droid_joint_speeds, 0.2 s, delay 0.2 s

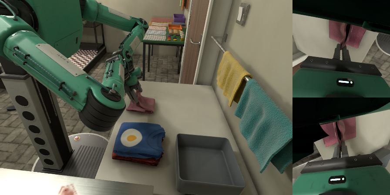R joints 63 21 -99 120 34 -92 12, 436 -11 70, 42 0 -91, 91 0 42, 4. L joints 67 33 -105 127 32 -86 12, 444 92 69, 44 1 -90, -90 -1 -44, 8. Torso joints 685. Base. Camera 561 -734 571, -8 83 -55, 99 11 3

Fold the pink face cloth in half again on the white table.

[-0.10, -0.02, -0.15, 0.00, -0.34, -0.02, 0.13, 1.00, -0.13, -0.04, -0.13, -0.02, -0.36, -0.06, 0.12, 0.96, 0.000, 0.000, 0.000, 0.00]
